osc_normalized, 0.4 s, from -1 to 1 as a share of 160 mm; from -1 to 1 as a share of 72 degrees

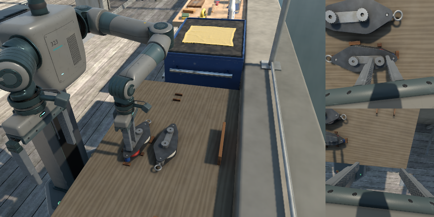R 410 -470 263, 0 0 -100, 0 -100 0, 128. L 467 -180 51, 0 0 -100, 13 -99 0, 38. Base. Camera 834 -784 739, -28 75 -60, 95 32 -4

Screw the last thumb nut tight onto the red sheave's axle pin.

[0.000, 0.000, 0.000, 0.000, 0.000, 0.000, -1.00, 0.000, -0.003, 0.003, 0.003, 0.001, 0.659, 0.41, 0.000, 0.000, 0.000]
